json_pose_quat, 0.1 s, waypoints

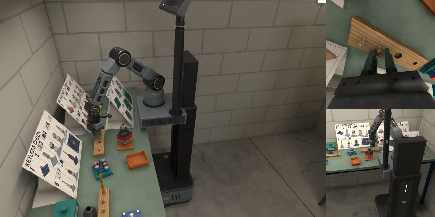R 451 210 57, 0 0 -100, -65 76 0, 22. Base. Camera 253 1312 915, -16 -83 -54, -98 19 1
{"arm": {"position": [0.451, 0.210, 0.057], "rotation": [0.002, 0.349, -0.937, 0.001], "gripper": 0.022}, "base": [0.000, 0.000, 0.000]}

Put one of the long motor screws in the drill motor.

{"arm": {"position": [0.450, 0.209, 0.056], "rotation": [0.004, 0.347, -0.938, -0.001], "gripper": 0.000}}
